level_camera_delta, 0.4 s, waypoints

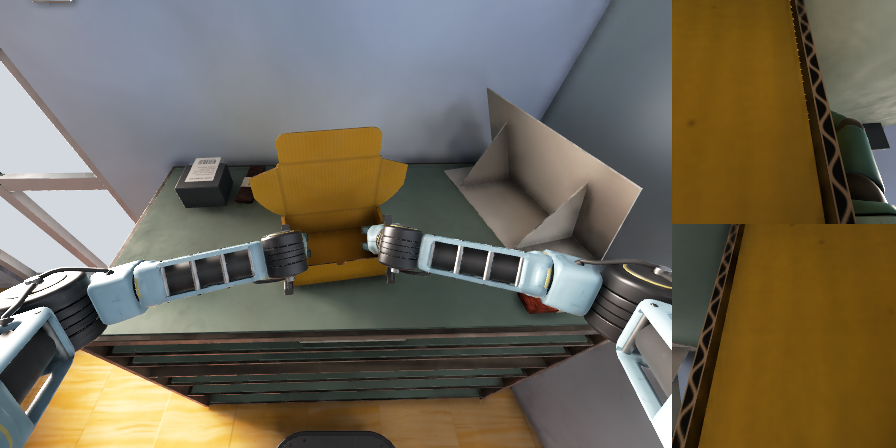R 111 521 432, 1 71 70, -100 6 -4, 13, tips 19 -16 127, 19 13 127, -19 9 128, -19 -11 130. L -118 520 399, -16 75 65, -99 -9 -15, 15, tips 19 16 128, 19 -16 128, -19 -9 128, -19 13 129. Base. Head 0 48. Camera 1364, 0 74 67, 100 0 0

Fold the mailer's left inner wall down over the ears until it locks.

R500503501500500500499t500500500i500500500m500488495r500515493 L499502502505501497495t500499500i500502500m500509496r500486494 B500500500
